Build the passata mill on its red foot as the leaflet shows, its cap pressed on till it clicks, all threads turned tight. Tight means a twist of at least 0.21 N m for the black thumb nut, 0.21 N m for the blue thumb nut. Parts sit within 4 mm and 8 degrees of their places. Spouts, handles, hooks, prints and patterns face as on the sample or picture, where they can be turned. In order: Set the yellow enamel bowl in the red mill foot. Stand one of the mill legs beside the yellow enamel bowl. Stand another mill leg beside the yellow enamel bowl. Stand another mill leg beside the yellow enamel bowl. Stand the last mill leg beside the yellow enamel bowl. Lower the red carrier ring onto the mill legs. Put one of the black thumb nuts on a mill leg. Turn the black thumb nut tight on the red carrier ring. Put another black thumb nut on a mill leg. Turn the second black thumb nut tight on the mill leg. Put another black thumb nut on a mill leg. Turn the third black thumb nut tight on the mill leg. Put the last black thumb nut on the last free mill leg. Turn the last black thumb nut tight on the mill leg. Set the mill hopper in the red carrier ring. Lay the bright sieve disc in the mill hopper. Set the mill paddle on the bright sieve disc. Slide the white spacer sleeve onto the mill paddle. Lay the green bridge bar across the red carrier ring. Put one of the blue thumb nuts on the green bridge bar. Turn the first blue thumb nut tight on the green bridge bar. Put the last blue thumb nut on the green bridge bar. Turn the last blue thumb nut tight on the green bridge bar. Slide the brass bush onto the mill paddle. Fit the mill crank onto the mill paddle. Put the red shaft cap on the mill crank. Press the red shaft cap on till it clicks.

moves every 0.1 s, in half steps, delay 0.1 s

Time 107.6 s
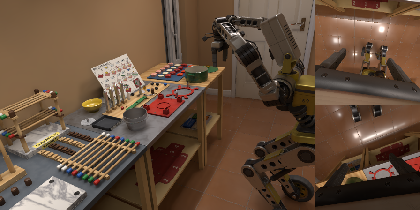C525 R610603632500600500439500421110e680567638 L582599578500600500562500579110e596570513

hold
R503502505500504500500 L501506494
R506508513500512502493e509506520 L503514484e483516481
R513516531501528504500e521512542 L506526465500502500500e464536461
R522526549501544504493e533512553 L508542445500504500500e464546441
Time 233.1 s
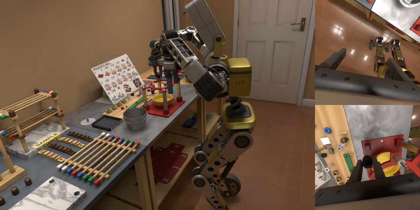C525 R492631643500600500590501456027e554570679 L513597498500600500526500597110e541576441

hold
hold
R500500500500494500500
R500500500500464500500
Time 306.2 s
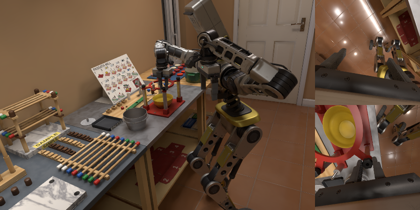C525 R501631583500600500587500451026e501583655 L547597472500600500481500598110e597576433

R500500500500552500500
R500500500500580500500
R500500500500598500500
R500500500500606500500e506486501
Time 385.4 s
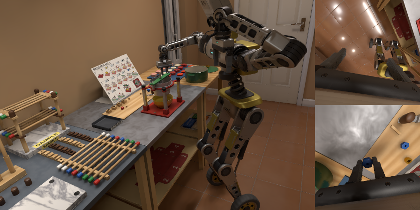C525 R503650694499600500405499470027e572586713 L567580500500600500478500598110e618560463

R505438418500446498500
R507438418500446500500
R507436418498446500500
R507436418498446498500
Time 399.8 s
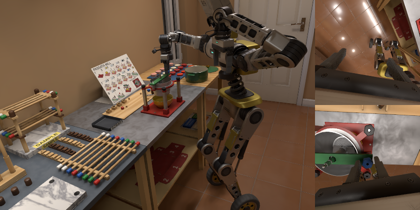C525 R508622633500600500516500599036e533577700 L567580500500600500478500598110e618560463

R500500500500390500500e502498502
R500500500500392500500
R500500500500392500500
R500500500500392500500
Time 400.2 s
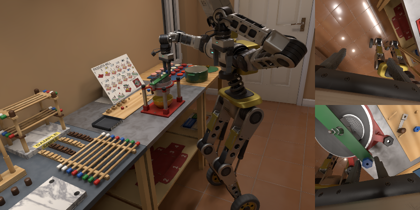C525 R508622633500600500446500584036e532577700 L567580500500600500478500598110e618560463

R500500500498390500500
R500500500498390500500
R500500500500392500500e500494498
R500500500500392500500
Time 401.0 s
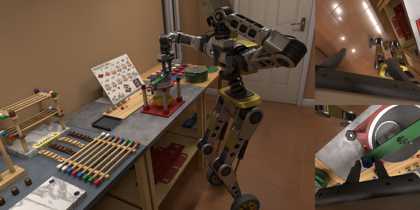C525 R508622633500600500421500438036e533578700 L567580500500600500478500598110e618560463

R500500500500392500500
R500500500500392500500e502494500
R500500500500390500500
R500500500500392500500
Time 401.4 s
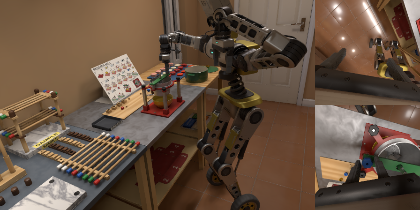C525 R508622633500600500504500400036e533578700 L567581500500600500478500598110e618560463

R500500500500402500500
R500500502500418500500
R500500500500450500500
R500500500
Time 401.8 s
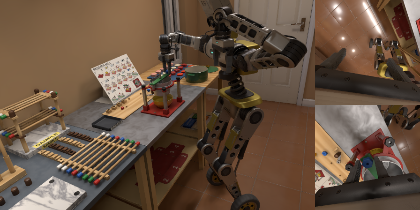C525 R508622633500600500566500424036e533579700 L567580500500600500478500598110e618560463

hold
hold
R500500500500500500476
hold
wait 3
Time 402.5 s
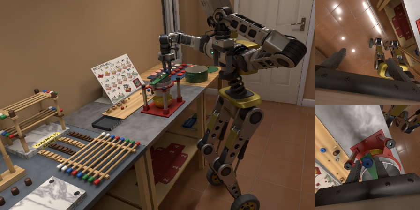C525 R508622633500600500568500427036e532579700 L567580500500600500478500598110e618560463

hold
R500500500502506500500
R500500500502536500500
R500500500500570500500
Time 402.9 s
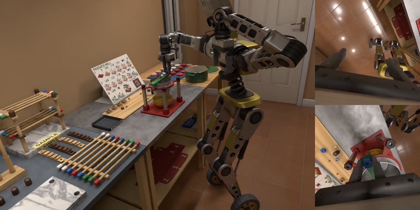C525 R508622633500600500567500426026e532579700 L567580500500600500478500598110e618560463

R500500500500592500500
R500500500500604500500e502494500
R500500500500608500500
R500500500500610500500
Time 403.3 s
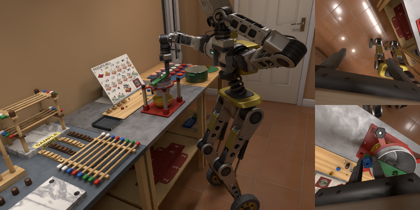C525 R508622633500600500518500402026e532578700 L567580500500600500478500598110e618560463

R500500500500610500500
R500500500500608500500
R500500500500608500500
R500500500500610500500e500494498
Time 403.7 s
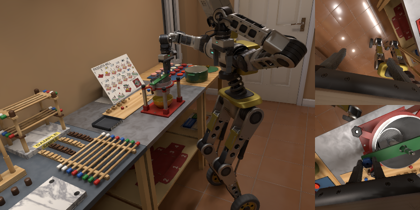C525 R508622633500600500431500427026e533579700 L567580500500600500478500598110e618560463

R500500500500610500500
R500500500500608500500
R500500500500608500500
R500500500500610500500
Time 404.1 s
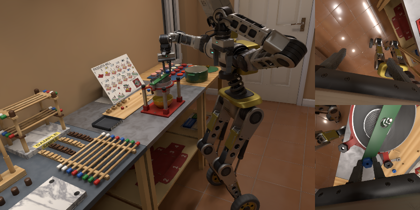C525 R508622633500600500400500502026e533578700 L567580500500600500478500598110e618560463

R500500500500610500500e500494498
R500500500500608500500
R500502500500608500500
R500502500500610500500
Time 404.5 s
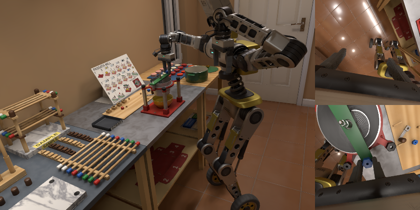C525 R508622633500600500434500575026e533577700 L567581500500600500478500598110e618560463

R500502500500610500500
R500502500500608500500
R500502500500608500500e502492500
R500502500500610500500
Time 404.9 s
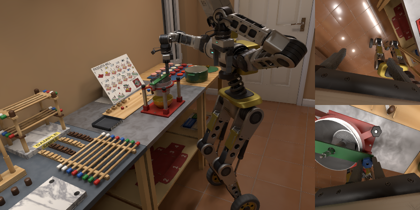C525 R508622633500600500512500599026e533578700 L567580500500600500478500598110e618560463

R500502500500610500500
R500502500500608500500
R500502500500598500500
R500502500500584500500
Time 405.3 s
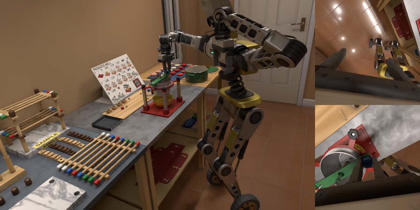C525 R508622633500600500581500558026e533577700 L567580500500600500478500598110e618560463

R500502500500550500500
hold
R500500500500502500500
hold
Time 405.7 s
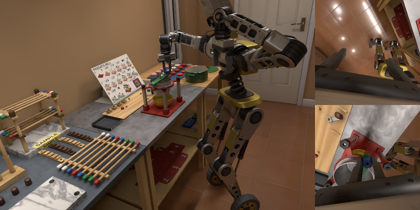C525 R508622633500600500598500522026e533577700 L567580500500600500478500598110e618560463

R500500500500500500510
hold
hold
hold
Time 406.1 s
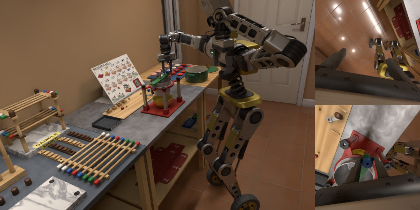C525 R508622633500600500598500521036e533577700 L567580500500600500478500598110e618560463

R500500500500494500500
R500500500500464500500
R500500500500430500500
R500502500500408500500e502494500
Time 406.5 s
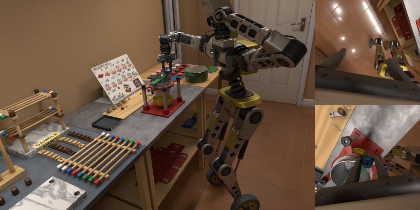C525 R508622633500600500592500540036e533577700 L567580500500600500478500598110e618560463

R500500500500396500500
R500498500500392500500
R500500500500390500500
R500500500500390500500
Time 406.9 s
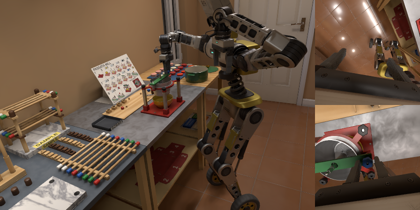C525 R508622633500600500536500593036e533577700 L567580500500600500478500598110e618560463

R500500500500392500500
R500500500500392500500
R500500500500392500500
R500500500500392500500e502494500
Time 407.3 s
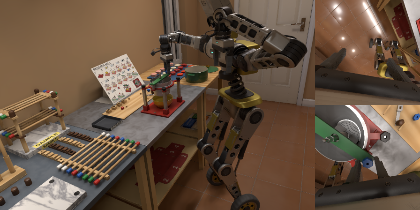C525 R508622633500600500455500589036e533578700 L567580500500600500478500598110e618560463

R500500500500390500500
R498500500500390500500
R500502502500392498500
R500500500500392500500
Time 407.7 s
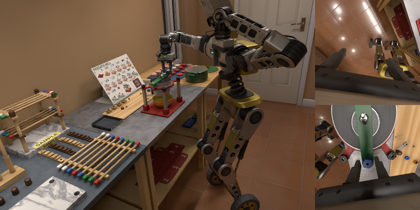C525 R508622633500600500404500527036e533577700 L567580500500600500478500598110e618560463

R500500500500390500500
R500500500500390500500
R500500500500392500500e502496500
R500500500500392500500
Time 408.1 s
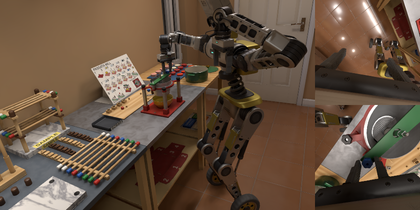C525 R508622633500600500416500446036e532579700 L567580500500600500478500598110e618560463

R500500500500392498500
R500500500500392498500
R500500500500390500500
R500500500500390500500
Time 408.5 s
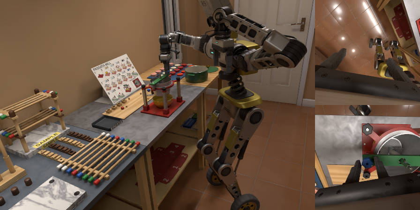C525 R508622633500600500483500402036e532578700 L567580500500600500478500598110e618560463

R500500500500394500500e502498502
R500500500500402500500
R500500500500416500500
R500502500500450500500
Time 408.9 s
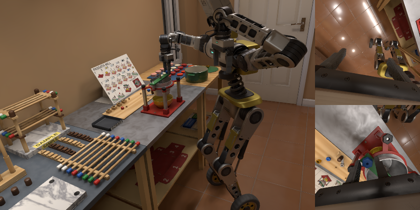C525 R508622633500600500556500417036e532578700 L567580500500600500478500598110e618560463

R500500500
R500498500500498500500
hold
R500500500500500500476
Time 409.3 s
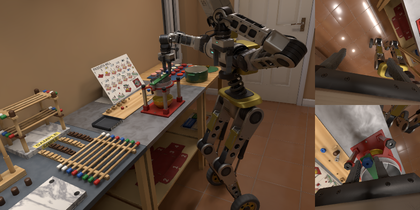C525 R508622633500600500568500427036e532579700 L567580500500600500478500598110e618560463

hold
hold
hold
R500500500500506500500
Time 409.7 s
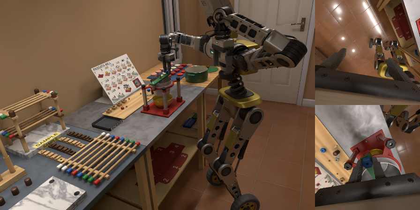C525 R508622633500600500568500427027e532579700 L567580500500600500478500598110e618560463

R500500500500526500500
R500500500500552500500
R500500500500580500500
R500500500500600500500
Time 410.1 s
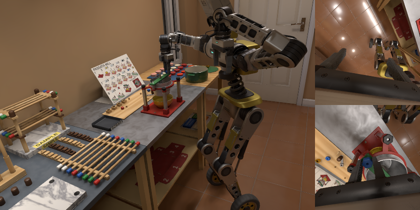C525 R508622633500600500544500410027e532579700 L567580500500600500478500598110e618560463

R500500500500608500500e502494500
R500500500500608500500
R500500500500608500500
R500500500500610500500
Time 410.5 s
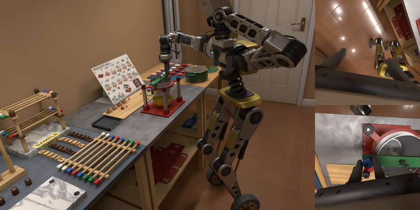C525 R508622633500600500465500406027e532578700 L567580500500600500478500598110e618560463

R500500500500610500500
R500500500500608500500e502494500
R500500500500608500500
R500500500500610500500
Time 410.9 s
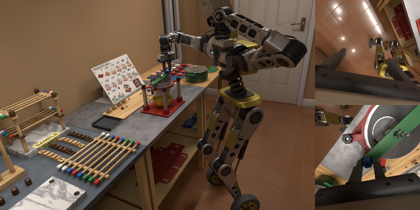C525 R508622633500600500407500463027e533578700 L567580500500600500478500598110e618560463

R500500500500610500500
R500500500500608500500
R500500500500608500500
R500500500500610500500e500494498
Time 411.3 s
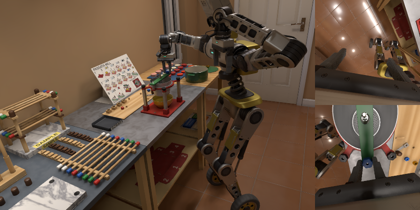C525 R508622633500600500410500544027e533578700 L567580500500600500478500598110e618560463

R500500500500610500500
R498500500500608500500
R498500500500608500500
R498500500500606500500
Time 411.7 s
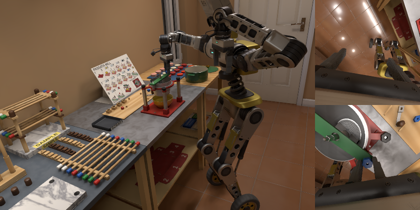C525 R508622633500600500471500596027e533578700 L567580500500600500478500598110e618560463

R500500500500592500500
R500500500500570500500e502492500
R500500500500538500500
hold
